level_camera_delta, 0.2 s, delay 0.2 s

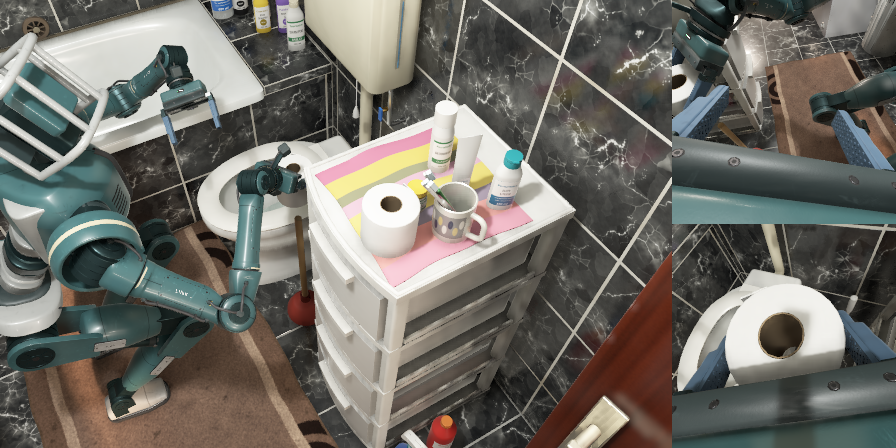R -119 1142 1079, 40 59 71, 87 0 -49, 100. L -366 1035 1122, 31 49 -81, -95 25 -21, 110. Camera 1844, -1 78 62, 100 1 0

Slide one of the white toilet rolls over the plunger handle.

R501524500500500500499 L500524500
